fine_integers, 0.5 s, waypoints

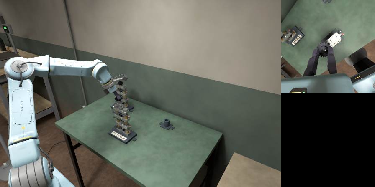R 584 100 269, 38 -20 -90, -49 -87 -2, 24. Base. Camera -26 -592 767, 67 58 -47, 63 -77 -5
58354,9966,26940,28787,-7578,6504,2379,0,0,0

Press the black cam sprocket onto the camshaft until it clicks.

57831,11636,24709,28747,-7681,6521,29,16,5,-1
